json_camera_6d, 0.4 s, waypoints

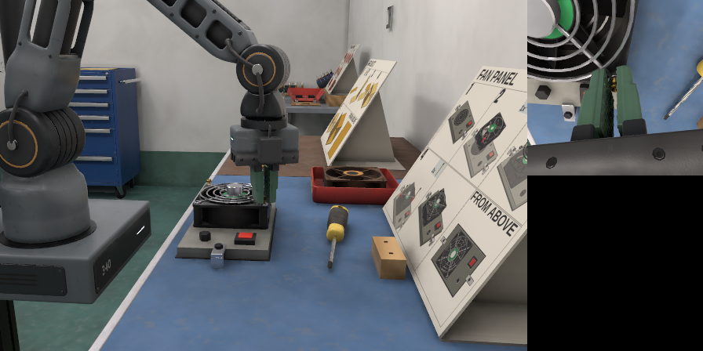R 0 27 754, 0 97 24, 97 -5 22, 8. Base. Camera 288, 1 -97 -25
{"arm": {"position": [0.000, 0.027, 0.754], "rotation": [-0.227, -0.238, 0.944, 0.974, -0.053, 0.221], "gripper": 0.008}, "base": [0.000, 0.000, 0.000]}

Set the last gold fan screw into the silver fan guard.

{"arm": {"position": [0.000, 0.029, 0.754], "rotation": [-0.227, -0.238, 0.944, 0.974, -0.053, 0.221], "gripper": 0.000}, "base": [0.000, 0.000, 0.000]}
